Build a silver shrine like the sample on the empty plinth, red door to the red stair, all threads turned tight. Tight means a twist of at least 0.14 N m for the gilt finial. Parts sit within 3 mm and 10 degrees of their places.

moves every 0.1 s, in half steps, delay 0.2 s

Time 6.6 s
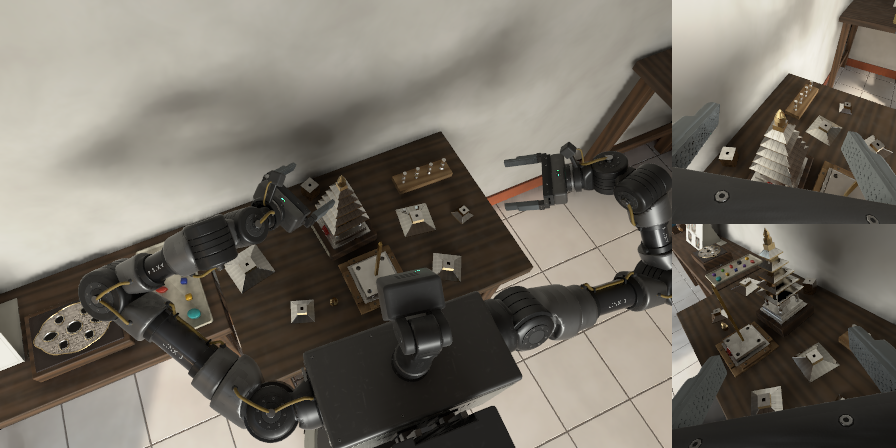C561 R598752413410542513513497599110e681761356 L485731401556543571571520433110e392724337

hold
R500496500 L500498500
R500490500e500490500 L500490500e500490500
R500478500e500478500 L500478500e500478500
R500468500e500466498 L500466500e500466500
R500458498e500458500 L500458498e500458500
R500448498e500452502 L500448498e500450500
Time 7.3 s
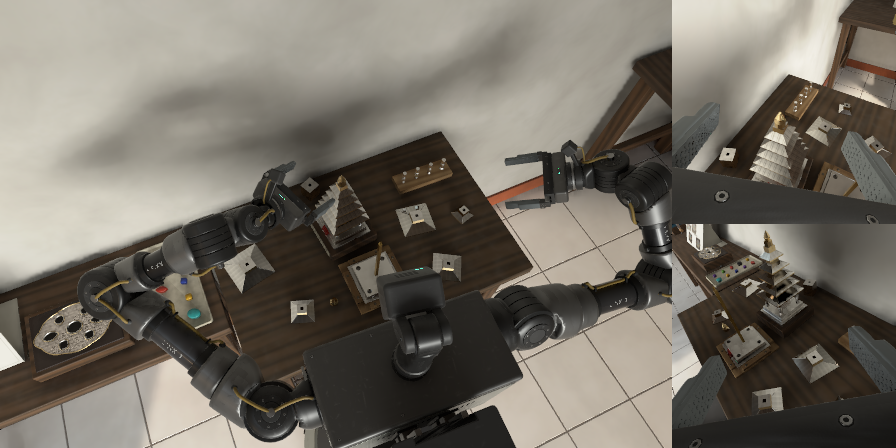C561 R598749414410542513513497599110e681758356 L485728401556543571571520433110e392720337

R500442500e500448504 L500442500e502446500
R500448500e500452502 L498448500e500452500
R500452500e500452502 L498452500e500454500
R498452500e500452500 L500454500e500452500
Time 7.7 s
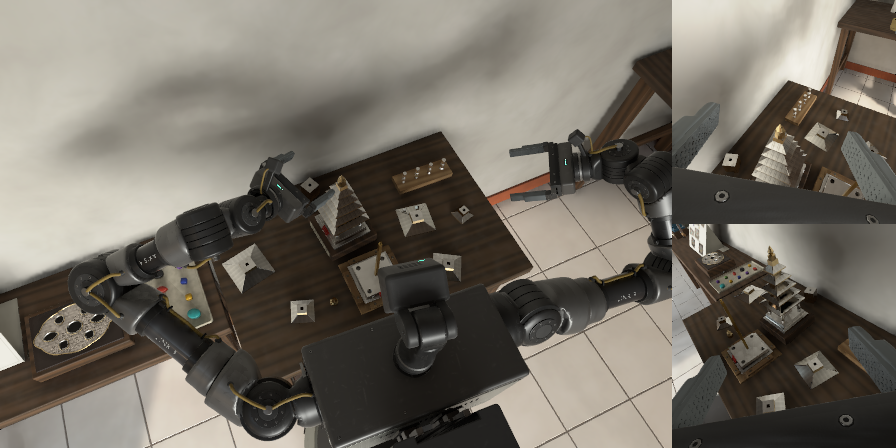C561 R598739413410542513513497599110e681748357 L485717401556543571571520433110e393710337

R498452500e500452500 L500454500e500452500
R500454500e500454500 L500454498e500454500
R500454500e500454500 L500452500e500454500
R500456500e500456500 L500454500e500454500
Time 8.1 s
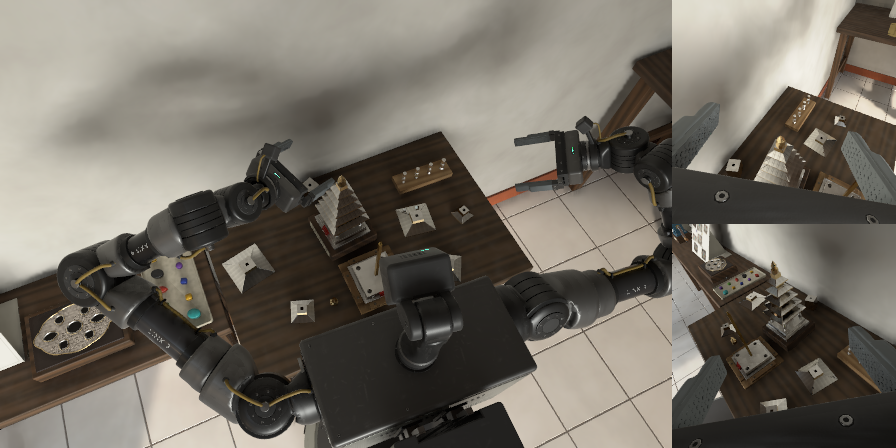C561 R598729413410542513513497599110e681738357 L485708401556543571571520433110e393701337

R500454500e500454500 L500454500e500454500
R500454500e500454500 L500456498e500454500
R500452498e500454500 L500454500e500454500
R500454498e500454500 L500454500e500454500
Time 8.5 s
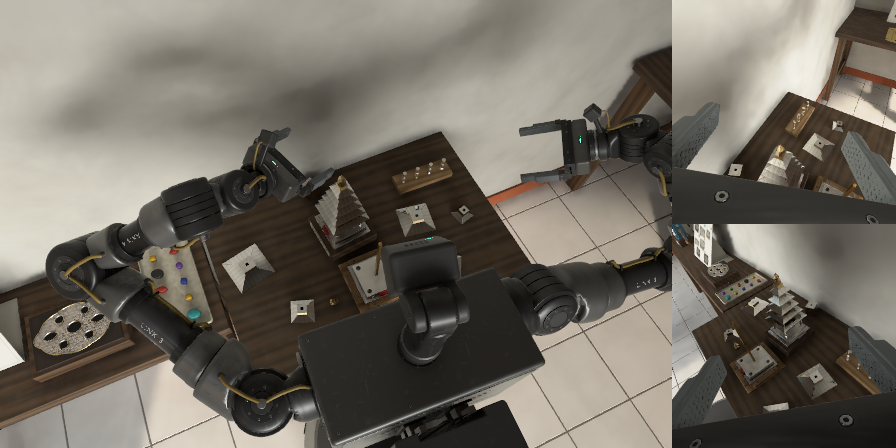C561 R598720414410542513513497599110e681729357 L485699401556543571571520433110e393692337

R500456500e500456498 L500456500e500456500
R500456500e500454500 L500454500e500456500
R500456500e500456500 L500456500e500456500
R500456500e500456500 L500456500e500456500
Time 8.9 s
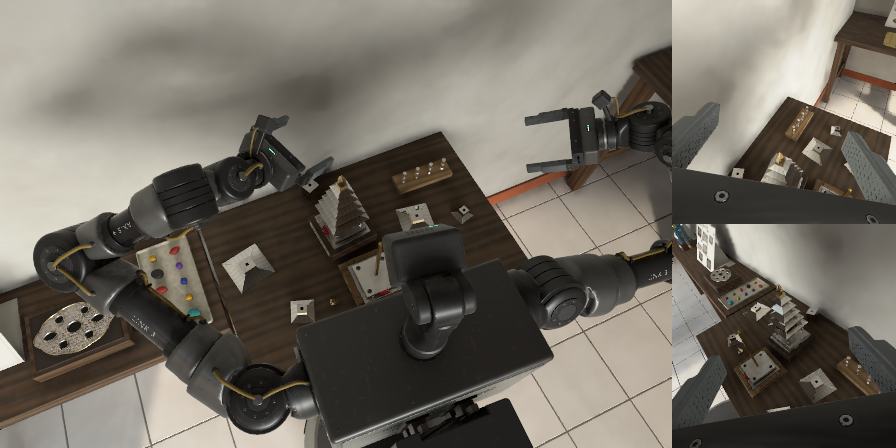C561 R598711413410542513513497599110e681720357 L485690401556543571571520433110e393683337

R500456500e500458500 L500458498e500458500
R500458500e500460500 L498458498e500460500
R498462500e500460498 L498462500e498462500
R498472500e500466494 L500472500e498466500
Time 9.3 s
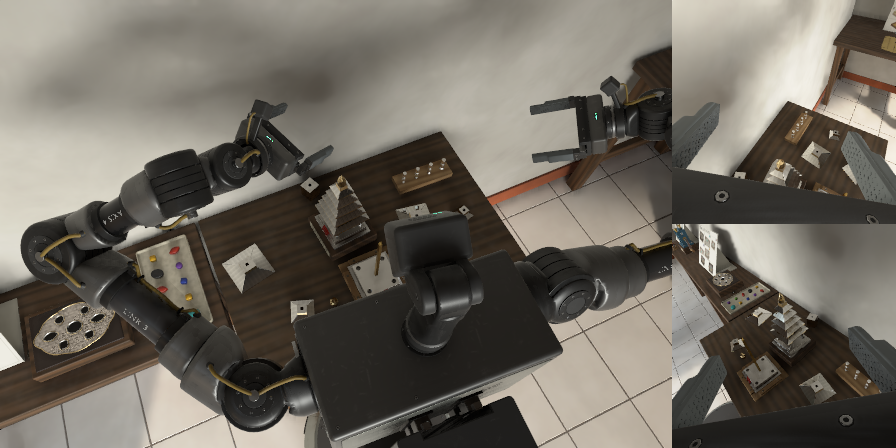C561 R598703413410542513513497599110e681713357 L485682401556543571571520433110e393676337

R500484498e500478496 L500484500e498478500
hold
R500498500
hold
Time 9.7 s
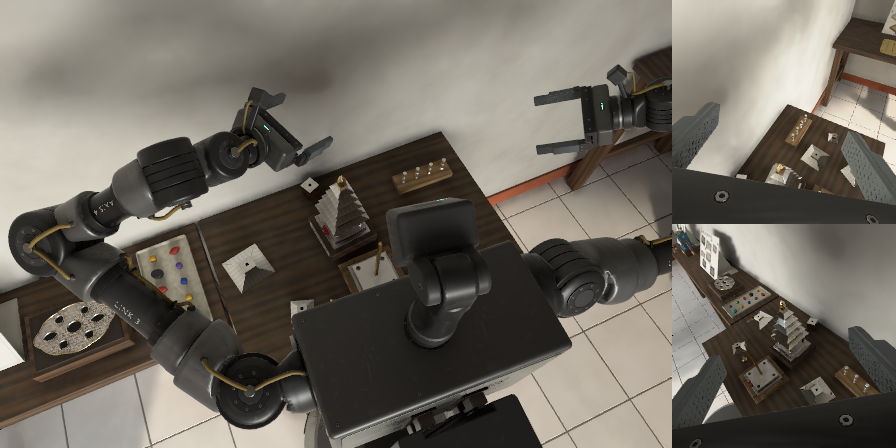C561 R598697413410542513513497599110e681706356 L485676400555543571571520433110e392669337

hold
hold
hold
B500500508
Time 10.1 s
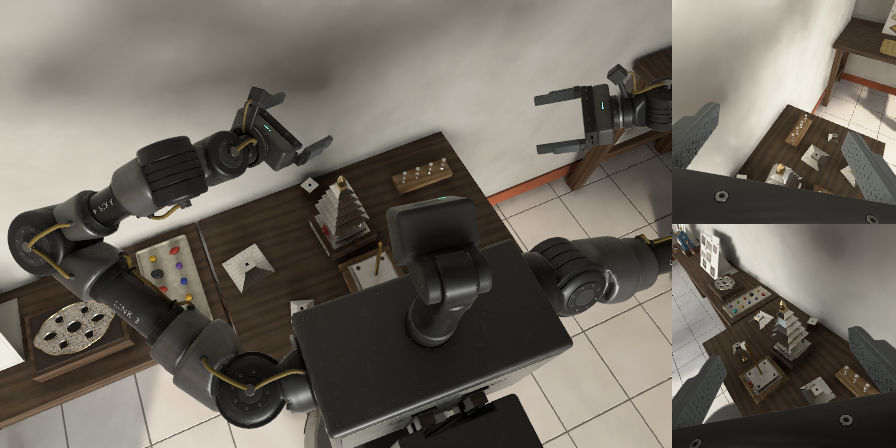C561 R598697413410542513513497599110e681706356 L485676401556543571571520433110e392669337

B500500524
B500500543
R494498500 L494500498 B500500556
R492498500 L492500498 B500500561
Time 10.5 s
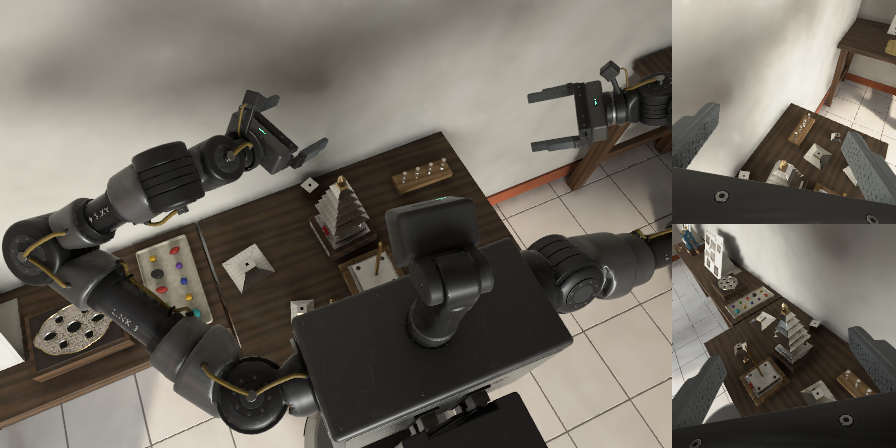C561 R593697416409541510509497600110e679706360 L481676398552543574574520436110e391669333

B500500558
L500498498 B500500548
B500500532
B498500513
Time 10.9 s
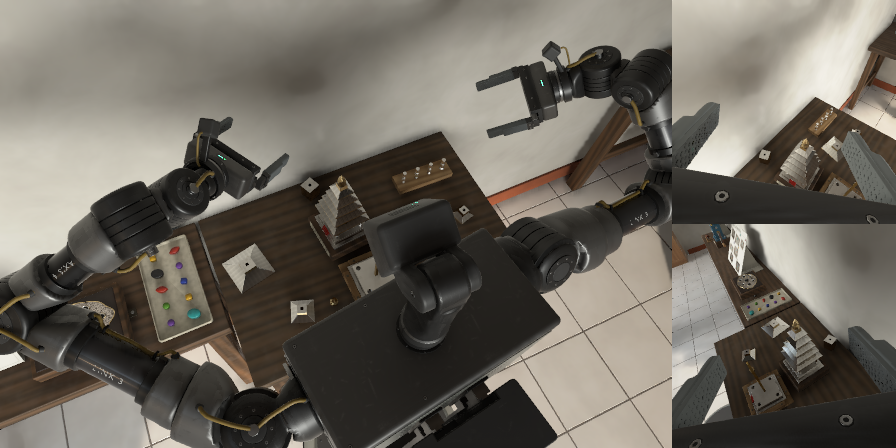C561 R568697424409542493491497599110e662706387 L461676386538543582585520451110e385669303

R506500500 L506500504 B488500506
B472500509
B457499516
B449499519
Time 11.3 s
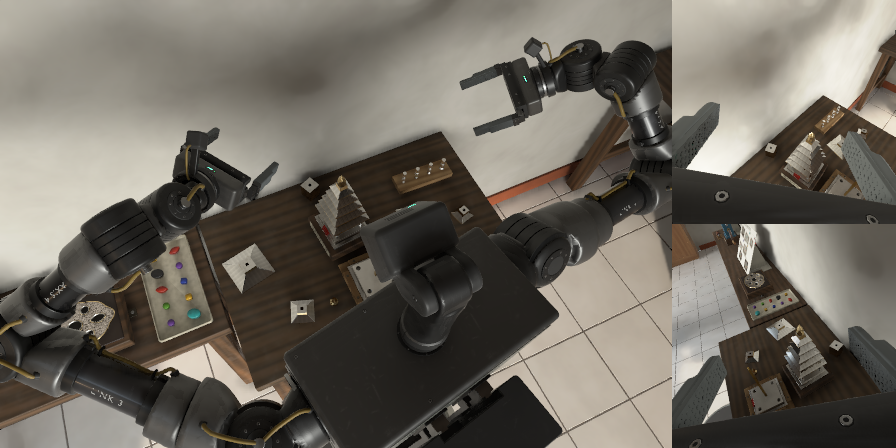C561 R566698423410542489487498599110e662706388 L461677382535543583586519453110e388669294

B449499518
B457500515
B471500511
hold
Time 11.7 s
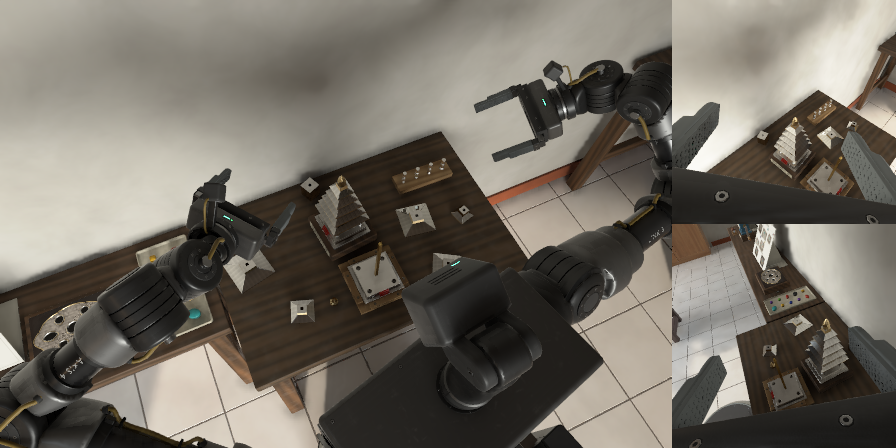C561 R573696404410541485482496598110e668706377 L470675357531542585589520458110e400669270

hold
hold
hold
hold
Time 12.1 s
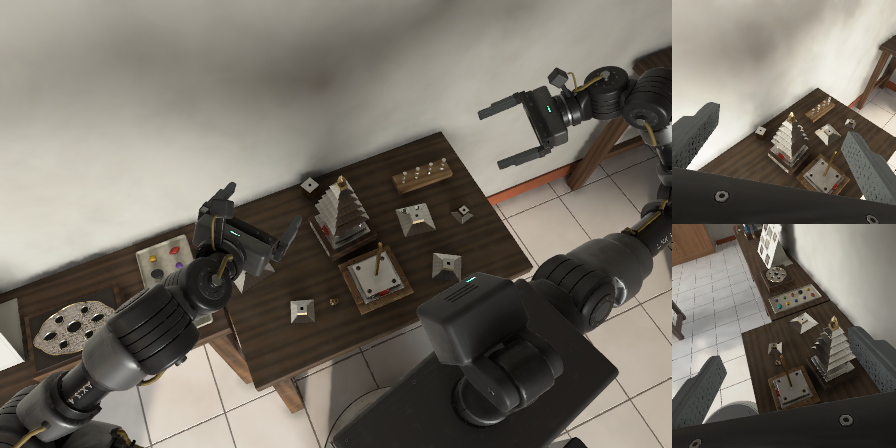C561 R572697405410542484481497598110e669706376 L470676357530543585589520459110e402669266

hold
hold
hold
hold
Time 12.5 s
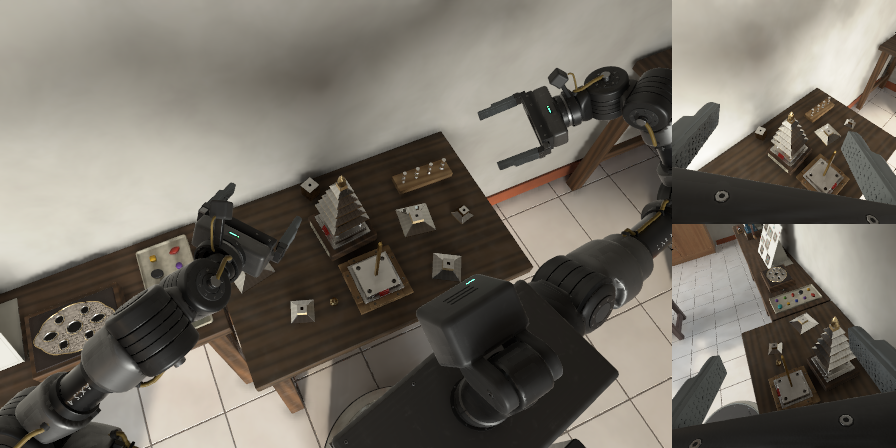C561 R573697404410542484481497598110e669706376 L470676356530543585589520459110e402669267

hold
hold
hold
R496502500498500500500
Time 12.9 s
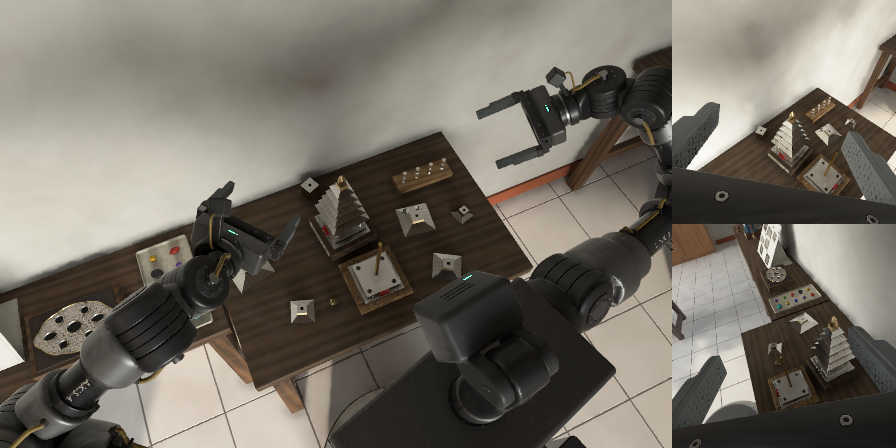C561 R572697404410542484481497598110e669706376 L470676356530543585589520459110e402669267

R486508502496500500500
R472514501492500498500e492498512
R462518497488500496500e486498520
R454522495486500496500e484496524
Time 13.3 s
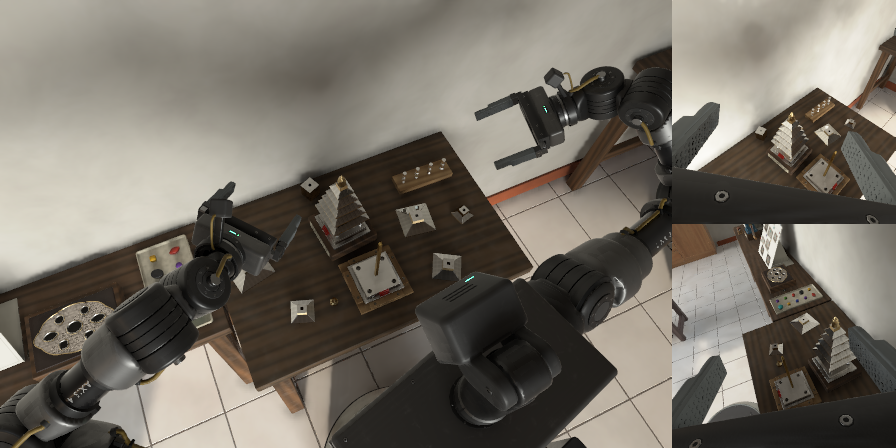C561 R571698404411541483481499598110e669706376 L470676356530543585589520459110e402669267

R450528493484500496500e486494520
R450530493482500496500e486492520
R452530493482502496500e486492520
R458528491482504494500e486494518
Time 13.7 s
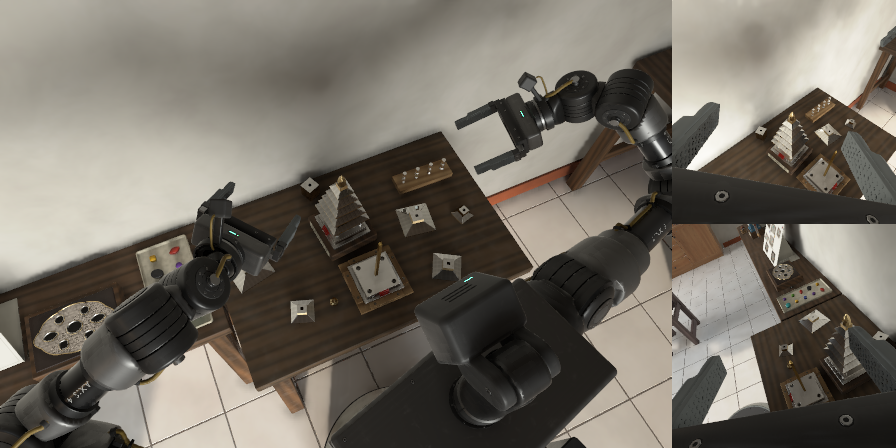C561 R562703403412542479481509598110e666705381 L470676356530543585589520459110e402669267

R464524489484504496500e488498516
R472520491488502496500e490496512
R482514494492502498500
R490508496494502498500
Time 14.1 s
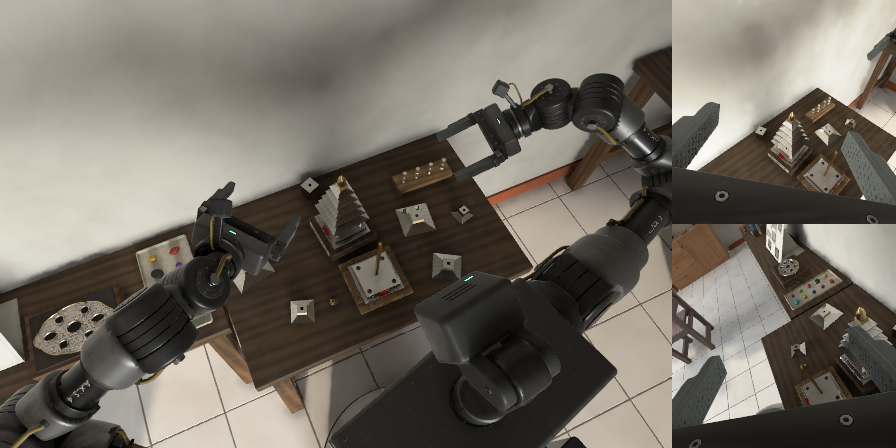C561 R553708401413543475483522596110e664703384 L470676356530543585589520459110e402669267

R496504498
hold
hold
R490504506500500504500 L490506500498496500500
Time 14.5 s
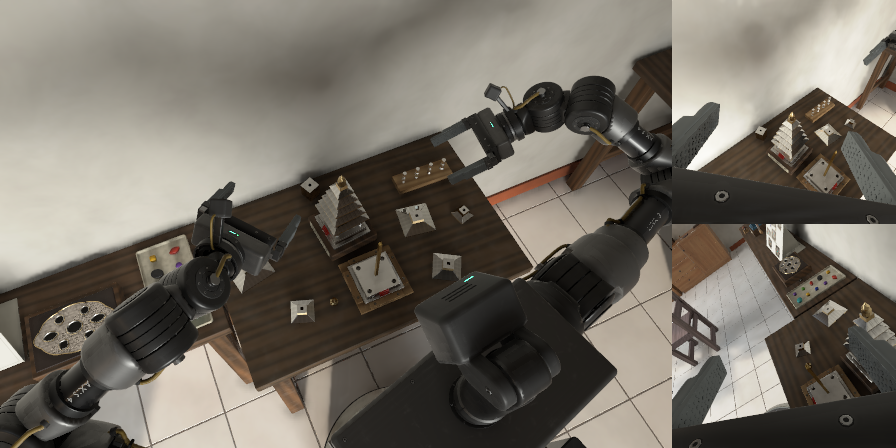C561 R552710401414543474484525596110e663702385 L470676356530543585589520459110e402669267

R480508512498502510500 L478514498494494498500
R464512523496502518500 L460524497490488496500
R451514529494504522500 L448530497488484494500
R451514529494504522500e490480514 L448530497488484494500
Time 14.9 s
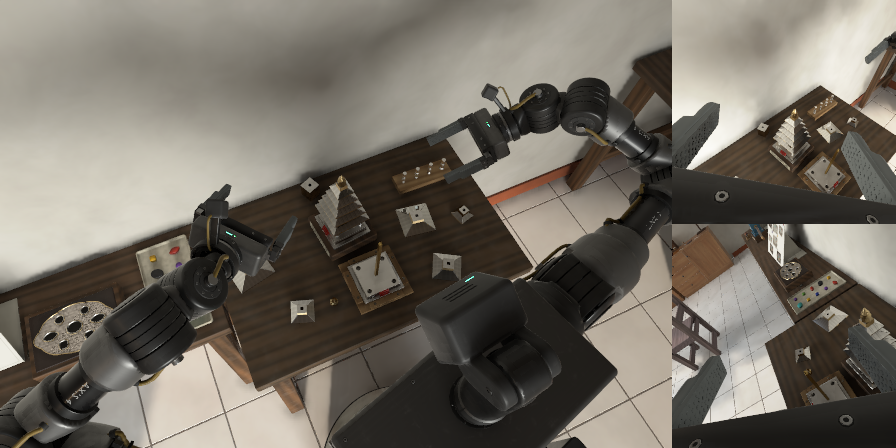C561 R549711402412539474484525595110e663702386 L467678356528545585590518461110e401670266

R457512527494506518500e480526518 L452528497488486496500
R461508525496506518500 L456526495488488496500
R462508523496504516500 L460524497488488496500
R445508531492506518500 L448532497486482496500
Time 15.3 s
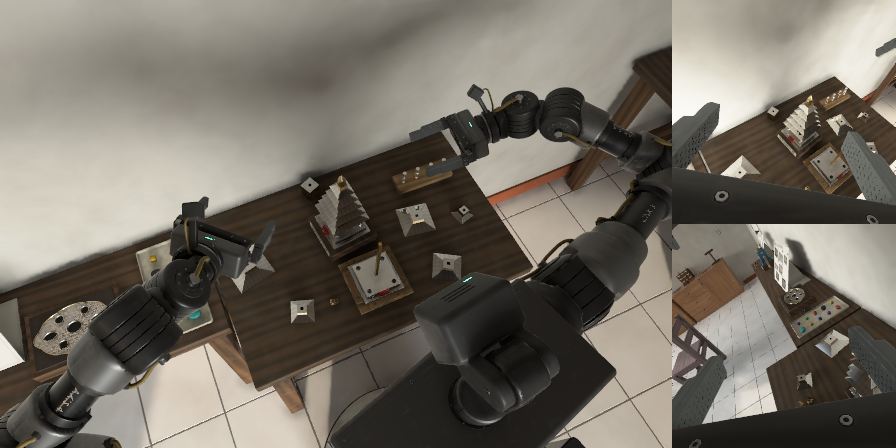C561 R540713408407526476483527595110e661700388 L457684355521551584594512469110e400672262

R417504542488510524500 L428544495482478494500e497496474
R399490538486516514500 L420548494482476492500e497494468
R398470524486522492500 L426542495484478494500e497496474
R426456501493524468500e427466559 L446530493488484496500
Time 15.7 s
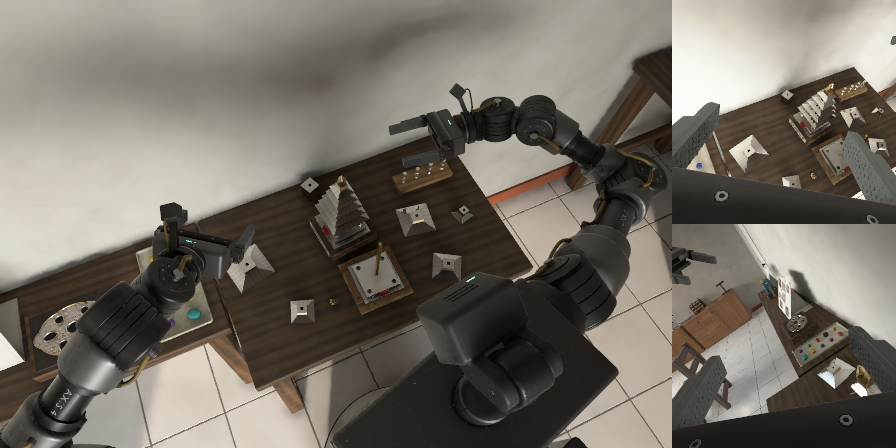C561 R525715416403510480485532593110e645723395 L443692355512560579598504483110e399672256

R470458479499522450500 L466520493490490496500
R511466468505520440500 L484512494494494498500
R533476465507518436500
R541484469509516438500 L500500500
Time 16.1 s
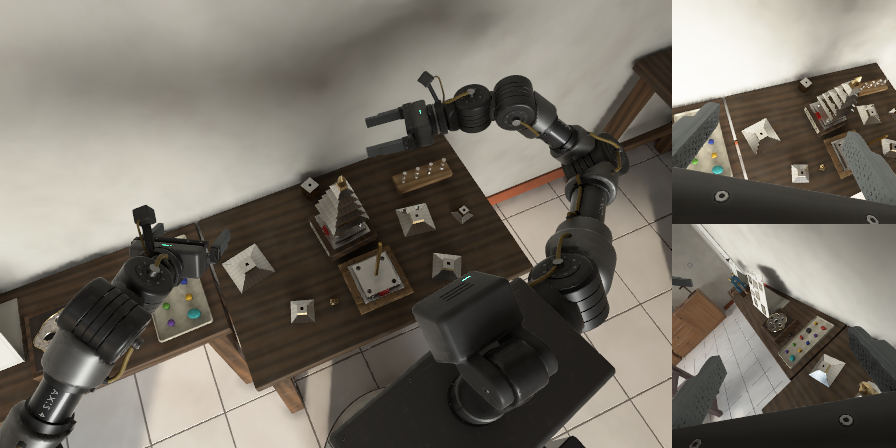C561 R515707413408538494508535593110e632712406 L435697354507565576600500491110e398673255

R539488475511514446500e443388533
R532492477509510452500e468378517
R535494475509510456500e484362500
R539496475509508458500e492362488 L502498498
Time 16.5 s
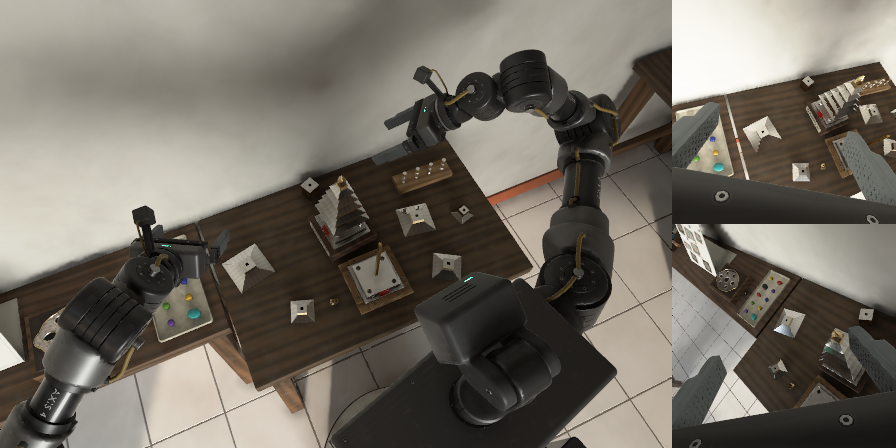C561 R523704408428569506529522593110e621690413 L435697354507565576600500491110e398673255

R540496477509508460500e490366478
R538496479507508460500e485372472
R534498483507508466500e483392470
R526498487507506474500e484424476
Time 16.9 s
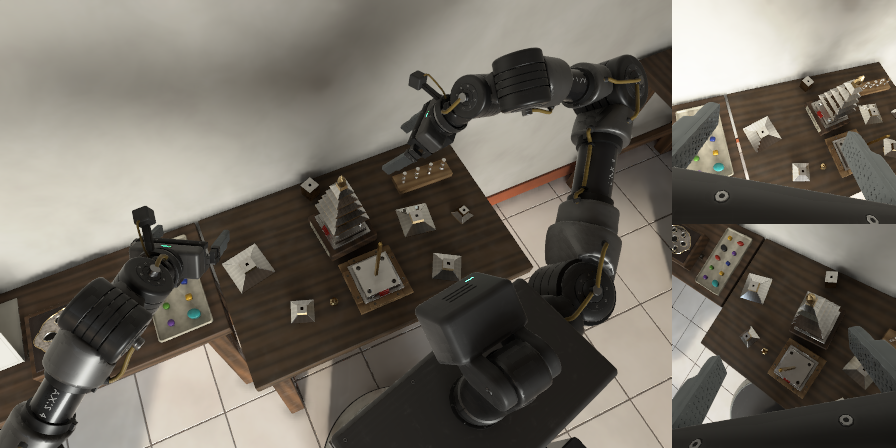C561 R530704403450585514539508592110e619663409 L435697354507565576600500491110e398673255

R518500490504502484500e486454484
hold
R504500500500500496500
hold
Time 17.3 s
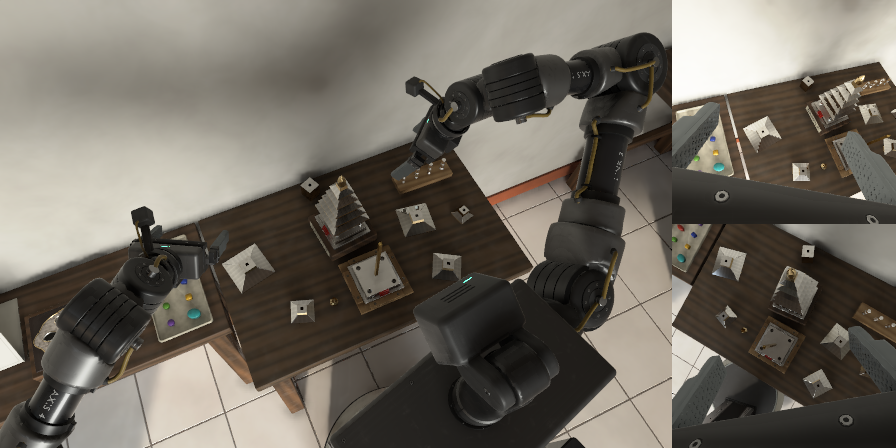C561 R534704401461591518541500591110e617653406 L435697354507565576600500491110e398673255

hold
R500510506500502500460
R502522512500506500460e510504500
R506540524498508500460e514506498
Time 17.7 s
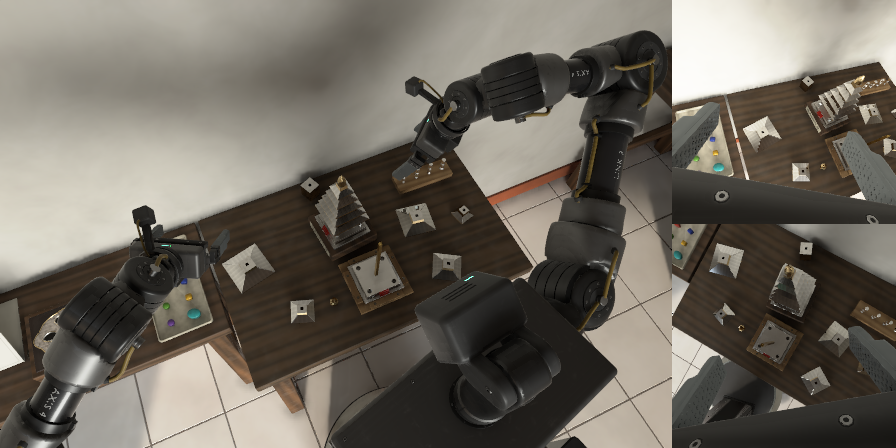C561 R534704402463591518542499591110e617653406 L435697354507565576600500491110e398673255

R509554534500512500500e518504496
R511574544500516500460e516518504
R513590552500518500460e510536512
R515602558498520500471
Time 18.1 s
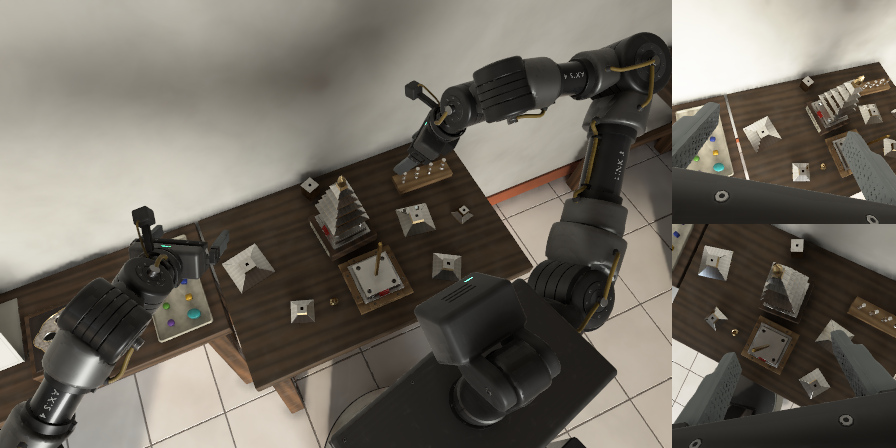C561 R535713407464591520548499588074e619653406 L435697354507565576600500491110e398673255

R517610564498522500500
R517612566500524498500
R517612566500524498500
R517612564500524498500e496558516
